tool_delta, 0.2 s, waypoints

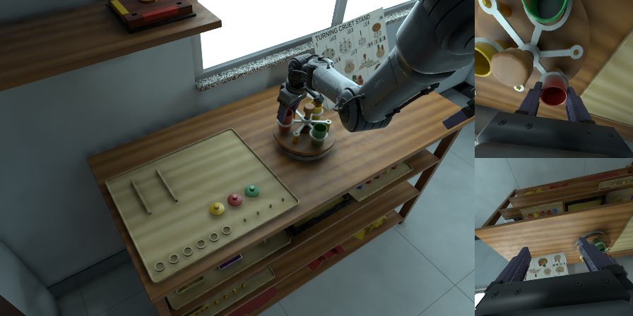R 631 651 767, -23 91 36, -84 0 -54, 94. L 171 798 956, -12 99 12, -73 -1 -68, 47. Base. Camera 923, 0 73 68, 100 0 0

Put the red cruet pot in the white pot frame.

R500500500 L502499509500500500512 B500500500
